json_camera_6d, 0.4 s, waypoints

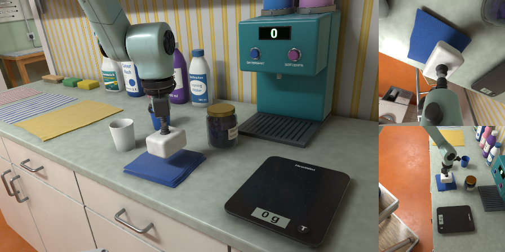R -55 14 673, 10 91 40, 99 -14 7, 0. Camera 1233, -10 -91 -40
{"arm": {"position": [-0.055, 0.014, 0.673], "rotation": [-0.123, -0.387, 0.914, 0.987, -0.141, 0.073], "gripper": 0.000}}

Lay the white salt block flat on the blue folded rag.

{"arm": {"position": [-0.066, 0.032, 0.688], "rotation": [-0.125, -0.390, 0.912, 0.987, -0.142, 0.074], "gripper": 0.000}}
